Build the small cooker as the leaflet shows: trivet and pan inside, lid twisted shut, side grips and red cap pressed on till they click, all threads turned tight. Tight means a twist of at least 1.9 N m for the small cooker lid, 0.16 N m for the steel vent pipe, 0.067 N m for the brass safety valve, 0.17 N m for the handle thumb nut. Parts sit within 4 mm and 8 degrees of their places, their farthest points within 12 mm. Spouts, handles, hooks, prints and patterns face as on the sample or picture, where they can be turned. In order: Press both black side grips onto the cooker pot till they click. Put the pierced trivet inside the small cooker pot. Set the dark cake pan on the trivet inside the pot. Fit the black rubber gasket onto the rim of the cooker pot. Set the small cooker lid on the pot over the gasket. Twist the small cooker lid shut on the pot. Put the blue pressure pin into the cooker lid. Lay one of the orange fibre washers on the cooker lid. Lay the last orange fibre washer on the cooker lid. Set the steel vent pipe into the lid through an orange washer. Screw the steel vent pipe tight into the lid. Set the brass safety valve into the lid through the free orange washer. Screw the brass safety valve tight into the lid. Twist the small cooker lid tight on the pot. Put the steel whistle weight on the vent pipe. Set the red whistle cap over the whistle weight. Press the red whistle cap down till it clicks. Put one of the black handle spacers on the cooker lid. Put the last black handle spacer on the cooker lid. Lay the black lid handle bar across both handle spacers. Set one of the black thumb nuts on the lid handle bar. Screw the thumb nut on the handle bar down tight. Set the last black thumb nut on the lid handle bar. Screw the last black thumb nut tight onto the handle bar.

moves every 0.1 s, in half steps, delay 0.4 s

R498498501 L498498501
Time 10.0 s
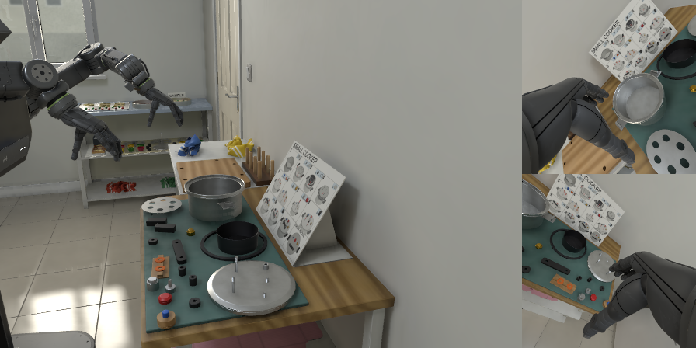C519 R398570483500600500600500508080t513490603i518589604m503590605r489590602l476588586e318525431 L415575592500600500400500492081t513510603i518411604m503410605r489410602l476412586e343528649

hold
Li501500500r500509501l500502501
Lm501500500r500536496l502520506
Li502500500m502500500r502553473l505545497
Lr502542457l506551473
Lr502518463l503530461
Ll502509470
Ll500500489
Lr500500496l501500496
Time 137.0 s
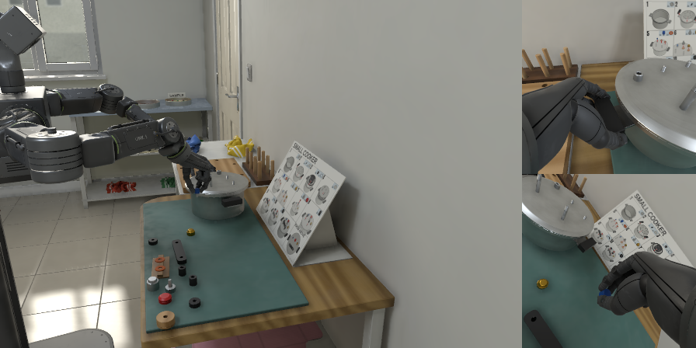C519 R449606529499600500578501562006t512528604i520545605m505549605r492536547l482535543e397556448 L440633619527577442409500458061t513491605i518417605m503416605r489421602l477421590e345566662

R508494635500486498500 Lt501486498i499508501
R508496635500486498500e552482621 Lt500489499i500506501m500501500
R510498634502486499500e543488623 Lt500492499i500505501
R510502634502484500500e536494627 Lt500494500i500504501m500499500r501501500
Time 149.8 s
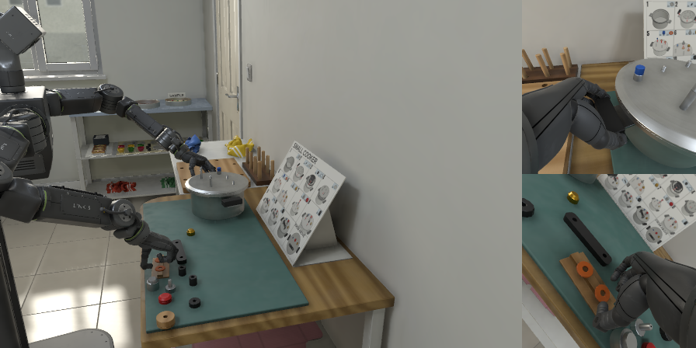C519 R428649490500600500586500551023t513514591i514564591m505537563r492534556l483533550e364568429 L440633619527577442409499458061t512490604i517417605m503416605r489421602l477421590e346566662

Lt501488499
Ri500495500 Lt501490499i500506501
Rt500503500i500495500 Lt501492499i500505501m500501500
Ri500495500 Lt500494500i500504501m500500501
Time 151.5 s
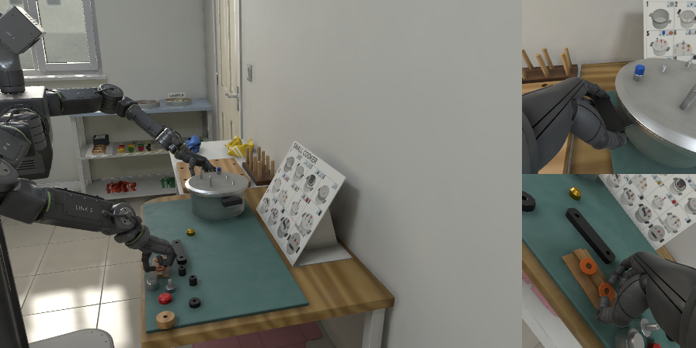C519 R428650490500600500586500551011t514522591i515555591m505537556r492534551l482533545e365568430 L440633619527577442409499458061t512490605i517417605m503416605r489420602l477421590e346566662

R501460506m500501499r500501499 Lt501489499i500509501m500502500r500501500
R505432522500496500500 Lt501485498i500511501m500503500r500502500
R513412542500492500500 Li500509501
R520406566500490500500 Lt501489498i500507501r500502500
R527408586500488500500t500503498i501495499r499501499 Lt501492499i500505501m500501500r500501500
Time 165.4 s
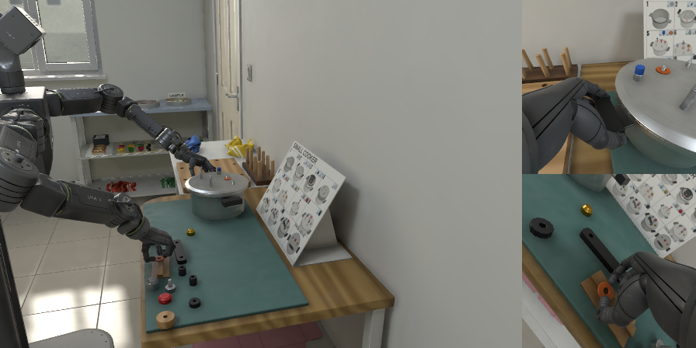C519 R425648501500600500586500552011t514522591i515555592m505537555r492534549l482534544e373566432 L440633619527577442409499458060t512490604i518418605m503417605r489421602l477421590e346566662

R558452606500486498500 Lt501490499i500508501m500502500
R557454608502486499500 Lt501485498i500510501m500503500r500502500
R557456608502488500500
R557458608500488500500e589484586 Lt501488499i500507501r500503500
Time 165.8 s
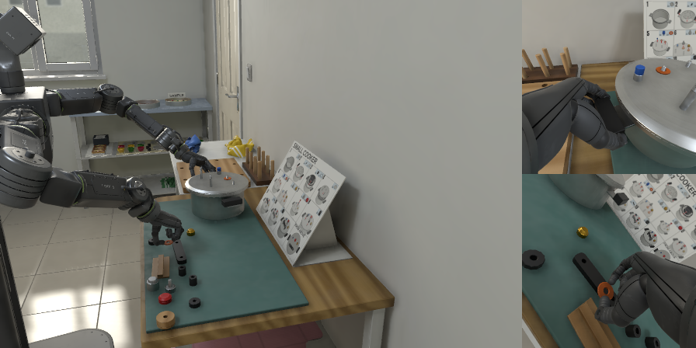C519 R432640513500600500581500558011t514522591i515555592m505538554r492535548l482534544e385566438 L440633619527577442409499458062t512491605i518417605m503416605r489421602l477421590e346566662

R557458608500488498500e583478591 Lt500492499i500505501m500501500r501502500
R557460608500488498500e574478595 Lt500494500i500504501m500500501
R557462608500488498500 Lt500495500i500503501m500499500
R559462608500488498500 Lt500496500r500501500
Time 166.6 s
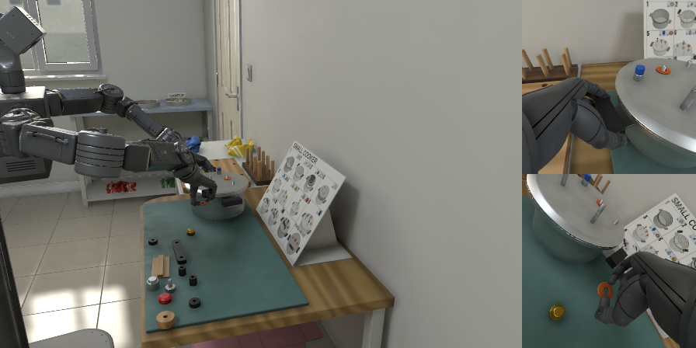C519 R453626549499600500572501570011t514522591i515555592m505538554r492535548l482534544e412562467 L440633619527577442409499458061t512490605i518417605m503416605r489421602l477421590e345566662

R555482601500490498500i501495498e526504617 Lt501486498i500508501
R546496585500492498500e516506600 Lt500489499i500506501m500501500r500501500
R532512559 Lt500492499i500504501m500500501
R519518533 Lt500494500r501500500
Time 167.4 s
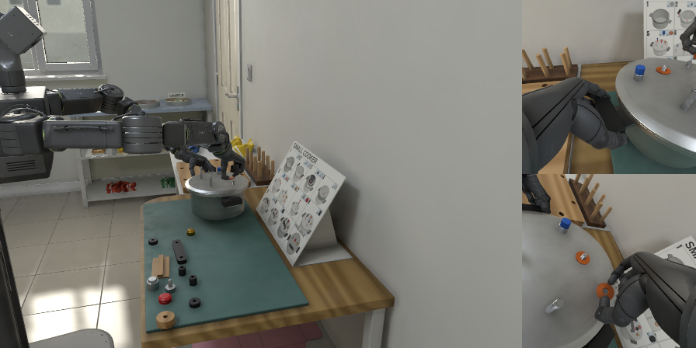C519 R471621582499600500563500577011t514522591i515555592m505538554r492535548l482534544e422562499 L440633620527577442409500458061t513490604i518417605m503417606r489421602l477421590e345566663

Lt501484498i500511501m500503500r500501500
Lt501481497i499512501m500504500r500502500
Lt501484497i499510501m500503500
Lt500488498i500507501m500501500
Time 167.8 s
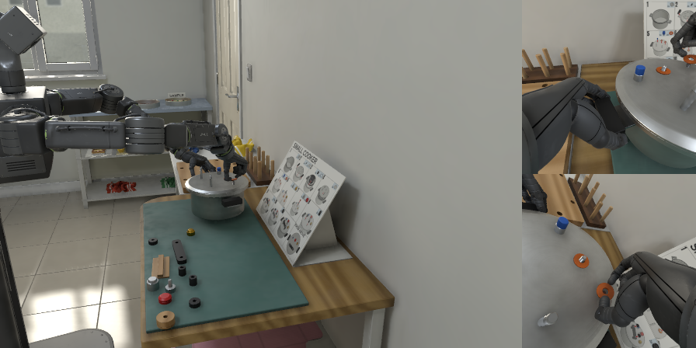C519 R471622583500600500563500577011t514522591i515555592m505538554r492535548l482534544e422562500 L440633620527577442409499458059t513489604i517418605m503417605r489421602l477421590e345566663

R497500497 Lt500491499i500506501
Lt500493500i500504501m501500500r500501500
Lt500495500m500499500
Lt500496500i500503501
Lr501500500
Lt500494500i500505501
R499498498501500502500 Lt500490499i499508501m500501500r501501500
R500498498507500514500 Lt500485498i499510501m500503500
R503498497513500524500 Lt500484498r500502500
R502498499513500522500 Lt500486498i500508501
R500500498 Lt500490499i500506501m500501500r500501500
R498504500503500505500 Lt500493499i500505501
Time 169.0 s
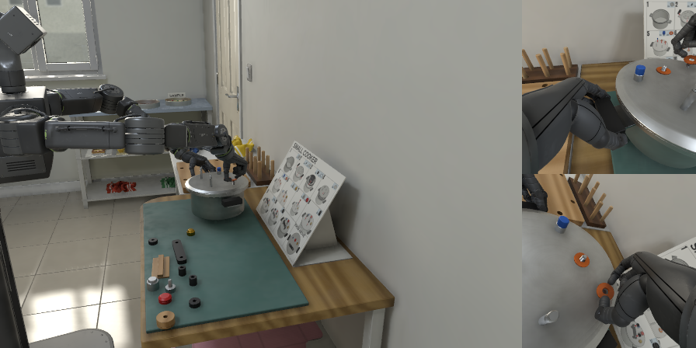C519 R471622582499600501563500577011t514522591i515555592m505538554r492535548l482534544e422563499 L440633620527577442409499458060t513490605i517418606m503417605r490421602l477421590e345566663

R496508499 Lt500494499i500504500m500499500
R496512499 Lt500495500i500503501
R496514499 Lt500496500m500499500
R498514500i500495497 Lt500497500i500502501r501500500
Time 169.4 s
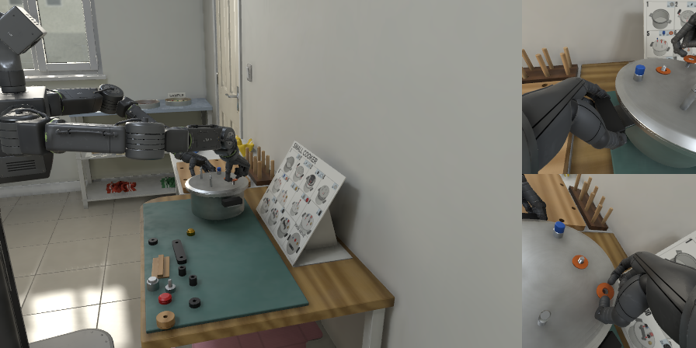C519 R472622582488599507563502578011t514522591i515555592m505538554r492535548l482534544e422566499 L440633620527577442409499458060t513490604i517418605m503417605r489421602l477421590e345566663

R498510500t500501500i500497499 Lt500496500i500504501
Rt500499500i501500500 Lt500491499i500507501m500501500r500501500
Ri501501501 Lt500486498i500510501m500503500
Rt500498499i500503500 Lt500484498r500502500
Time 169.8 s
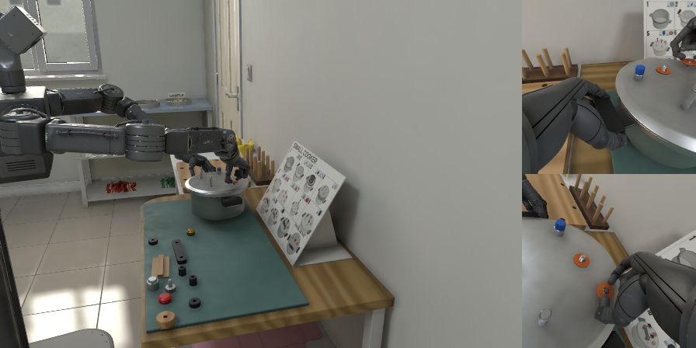C519 R472625582488599507563502577011t514522591i515555592m505538554r492535548l482534544e421567500 L440633620527577442409499458061t513491604i518417605m503416605r489421602l477421590e345566663

Rt499495500i498506500m500499502r500500502l500500501 Lt500486498i500508501
Rt499495500i498507500m500499505r500500503l500500503 Lt500490499i500506501m500501500
Ri499505500m500499506r500499503l500499502 Lt500493500i500505501m500500501
Rm500500505r500500502l500500501 Lt500494500i499504501
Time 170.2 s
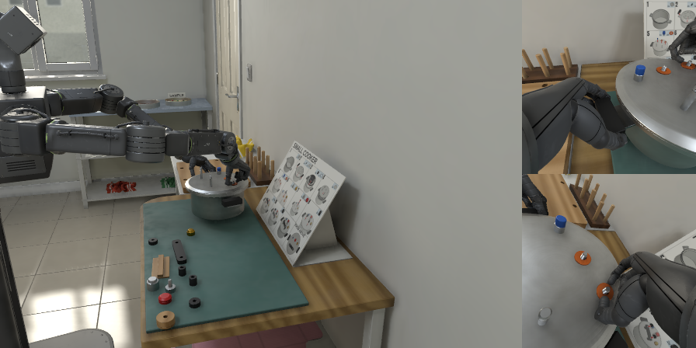C519 R472626582488599507563502577013t514521591i516556592m505538554r492535548l482534544e421567500 L440633620527577442409499458059t513490604i518418605m503417605r489421602l477421590e345567663

Rr500500502l500500501 Lt500495500i499503501m500499500r501501500
Lt500496500r501500500
Rm500500501r500500502l500500502 Lt500493500i500506501m500501500r500501500
Lt500488499i500509501m500502500
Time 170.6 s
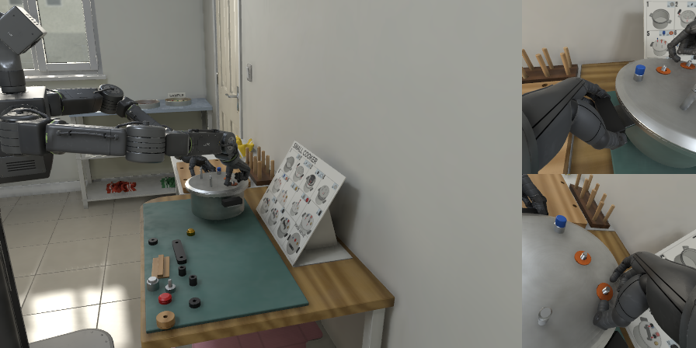C519 R472626582488599507563502577020t513516591i514563592m505536561r492534551l482534546e421567500 L440633620527577442409499458061t512490605i518417605m503416606r489421602l477421590e345566663

Ri499500500r500499502l501499503 Lt501482497i500512501m500504500r500502500
Rr500500501l501500501 Lt501481497i500512501m500504500r501503500
Rr500500501l501500501 Lt501483497i500510501m500503500
Rr500500501 Lt500487498i500507501m500502500
R496494499 Lt500492499i500505501m500501500r500502500
R496482499 Lt500494500i500504501m500499500
R496466499 Lt500495500i500503501r500501500
R498458500 Lt500496500
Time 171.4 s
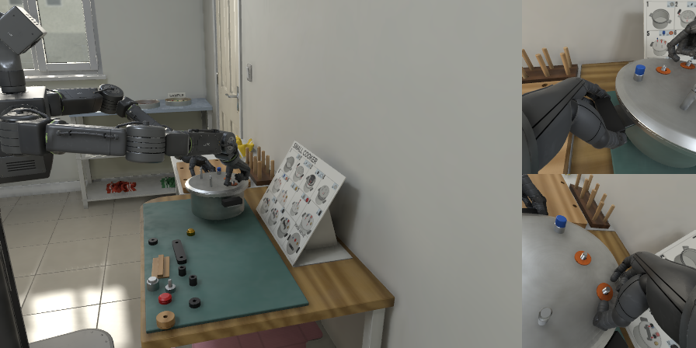C519 R472626582488599507563502577021t513516591i513563592m505536562r492534555l482533550e422567500 L440633620527577442409499458059t513489604i518418605m503417605r489421602l477421590e345566663

R499460498 Lt500496500i500503500r501500500
R499472498 Lt500493500i499506501r501501500
Lt500488499i499508501m500502500r501502500
Lt500486498i499509501
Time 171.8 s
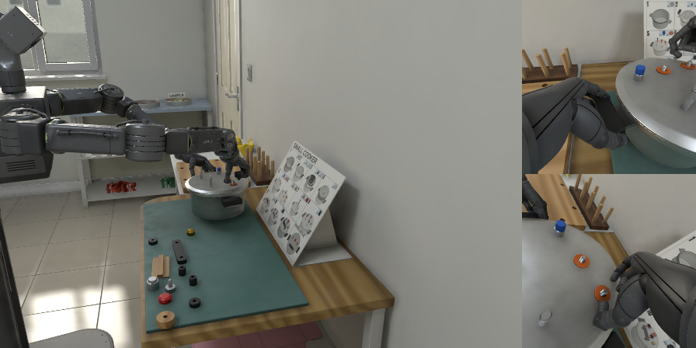C519 R472622582488599507563502578021t513516591i513563592m505536562r492534556l482533550e422565499 L440633620527577442409499458061t512491605i518417605m503416605r489421602l477421590e345566663

Li500509501m500502500
Li500507501
Lt500491499i500505501m500501500
Rt500499501i500501502m500500501 Lt500492499
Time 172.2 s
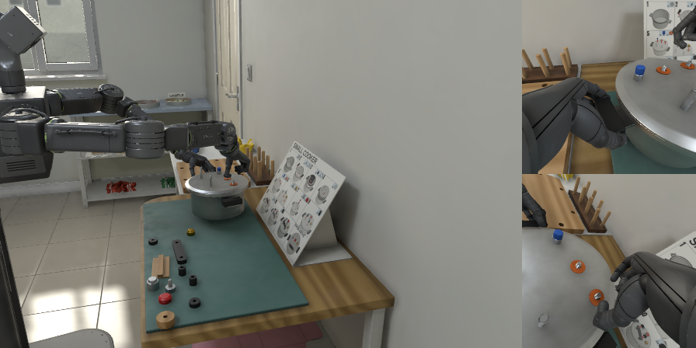C519 R472618582488599507563502577021t513516591i513563592m505536562r492534556l482533550e422564499 L440633620527577442409499458059t513490604i517418605m503417605r489421602l477421590e345566663

Rt501495507i500507508m499501511
Rt501486513i503517513m499514531
Rt500478511i503522509m499534539
Rt499481505i505514504m501546528
Rt499488500i504506500m501536511
Rt499495499i503502499m501522501
hold
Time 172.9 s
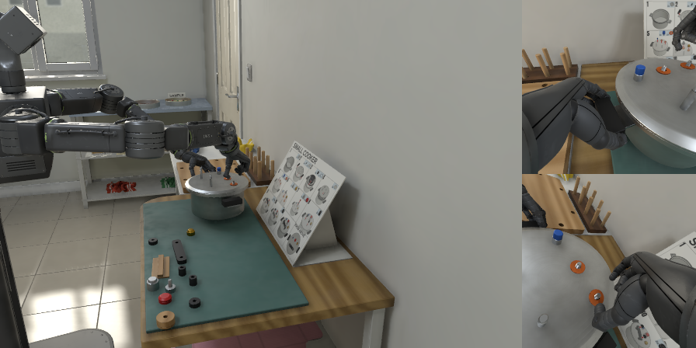C519 R472618582488599507563502578041t514506602i514577604m504542586r492534556l482533550e422564499 L440633620527577442409499458060t512490604i517418605m503417605r489421602l477421590e345566663

hold
R495498497i501501500m500499500 Lt500493500i500504501m500499500
R490492481t500505501i501496500m500493500 Lt500495500i500503501r500501500
R485484459499502498500t500511501i500490500m500488500e497484460 Lt500496500
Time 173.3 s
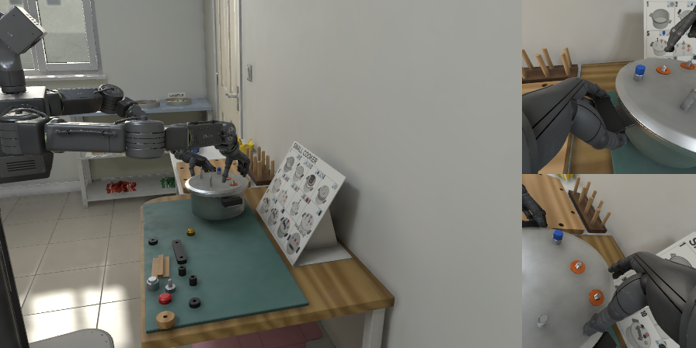C519 R472618582488599507563502578080t513490603i519586605m505588605r492534556l482533550e422564499 L440633620527577442409499458060t512490604i517418605m503417605r489421602l477421590e345567663

R476484429t500513501i500490500m500488500e490478430 Le505500497
R469488403497504495500t500512500i500491499m500488500 Lt500492499i500506501m500501500
R461496384497504495500t500511500i500490500m500488500 Lt500487499i500509501m500502500r501502500
R460500374497504495500t500504500i500498500m500496500 Lt500486498i499510501m500503500
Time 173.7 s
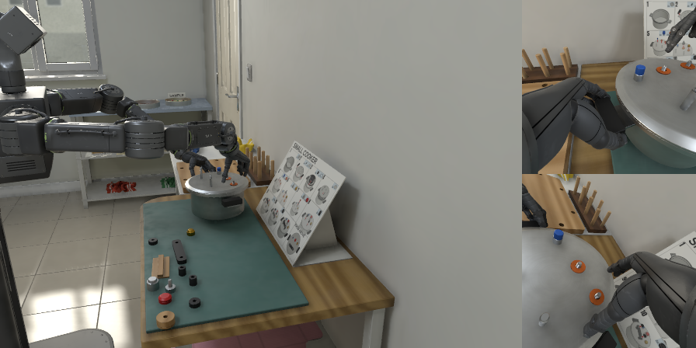C519 R471618581488599507563502577077t513493604i520582606m505584605r492534556l482533550e421563496 L440633620527577441409499458061t513491605i518417605m503416605r489421602l477421590e345566663

R457506369497504497500t500506500i500498500m500498500r500500499l500500499 Lt500487499i499507501m500502500
R457508369t500501500i500498500m500498500r500499500l500499500 Lt500490499i500506501m500501500
R457512369497504497500t500504500i500495500m500496500 Lt500492499i500504500m500500501
R457514369t499500500i500499500m500499500e431506398 Lt500494499m500499500
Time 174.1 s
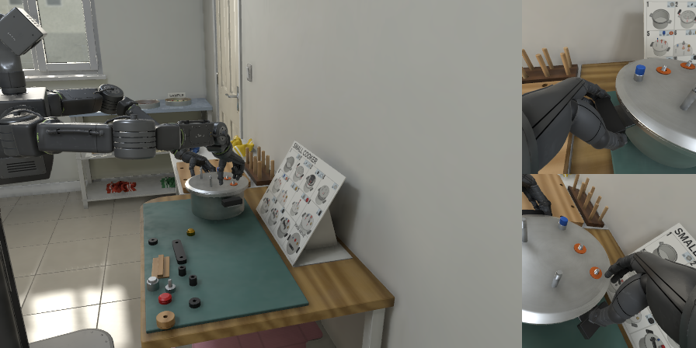C519 R466616562492600506565501576047t513508605i520569606m505568605r492534556l482533550e417560478 L440633620527577442409499458060t512490604i517418605m503417605r489421602l477421590e345566663

R457518369497504497500t500506500i500498500m500498500r500501499 Lt500495500i500503501r500501500
R456518371t500501500i500498500r500501500 Lt500496500
R456522371497502497500t500502500 Lt500497500i500502501
R456522371497502497500t500506499i500495499m500496499r500500499l500501499 Lt500496500i500504501
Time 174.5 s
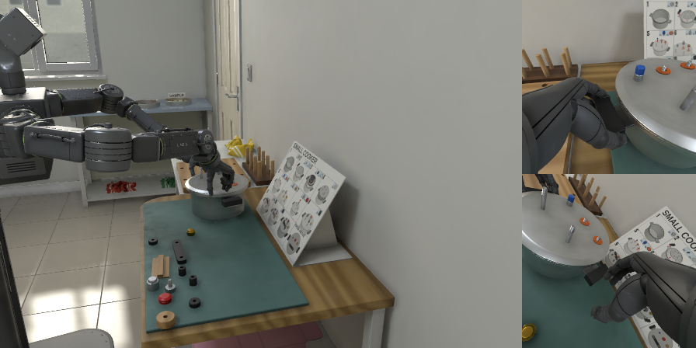C519 R460618543494600505567501574042t513511605i520566606m505566605r492533556l482532550e407562458 L440633619527577442409499458060t512490604i517418605m503417606r489421602l477421590e345566663

R459524369497504497500t500501500i500499500m500499500r499500500l500501500 Lt501492499i500507501m500501500
R458526371i500501500m500501500 Lt501489499i500509501m500502500
R458528371497504497500r500500501l500500501 Lt501488499r501502501
R458530373 Lt501490499i500506501
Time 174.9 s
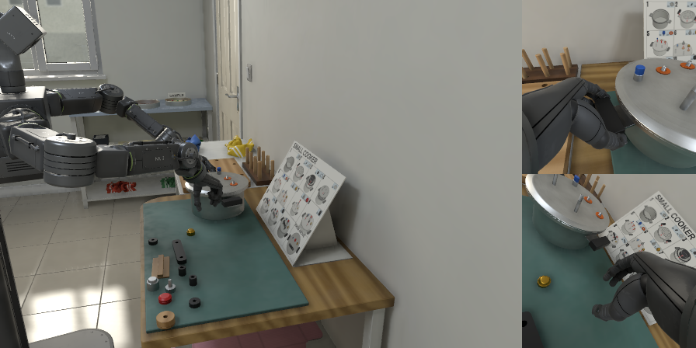C519 R453621521496600504568500573038t513514605i520565606m505565605r492534555l482532550e392563443 L440633619527577442409499458061t512491604i517417605m503416605r489421602l477421590e345566662

R460532374497502497500e408508464 Lt500492499i500505501
R459536376497502497500e416510472 Lt500494500i500504501m500500501r501500500
R461542384497504497500e423510478 Lt500495500i500503501m500499500
R464546397e442510486 Lt500496500r500499500
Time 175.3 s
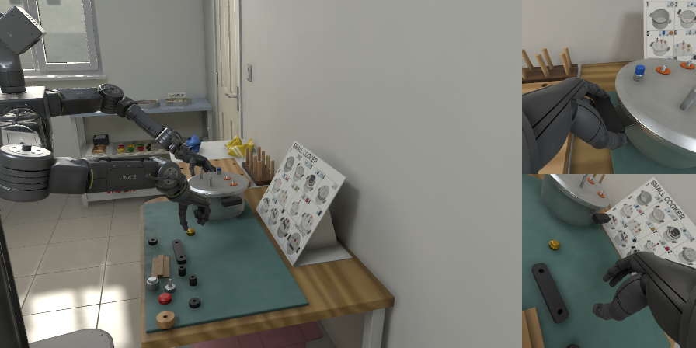C519 R447626500498600503570500572036t513515605i520564605m505565605r491534555l482533550e375565433 L440633619527577442409499458060t512490604i517418605m503417605r489421602l477421590e345566662

R473546420 Li500504501
R482542446 Lt501492499i500508501m500501500r500501500
R490528471 Lt501489499i500509501m500502500
Lt501488499i500509501
